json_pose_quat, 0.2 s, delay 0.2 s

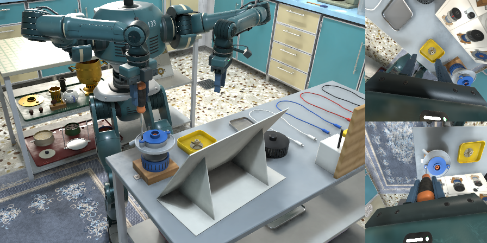R 473 -104 297, 0 0 -100, -38 92 0, 29. L 391 224 252, 0 -1 -100, 70 -72 1, 47. Base. Camera 1437 -393 822, -78 35 -51, 40 92 2
{"right": {"position": [0.473, -0.104, 0.297], "rotation": [0.000, 0.196, -0.981, 0.000], "gripper": 0.029}, "left": {"position": [0.391, 0.224, 0.252], "rotation": [0.006, 0.926, 0.377, -0.002], "gripper": 0.047}, "base": [0.000, 0.000, 0.000]}

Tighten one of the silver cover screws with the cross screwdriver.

{"right": {"position": [0.474, -0.106, 0.297], "rotation": [0.000, 0.623, -0.782, 0.000], "gripper": 0.000}}
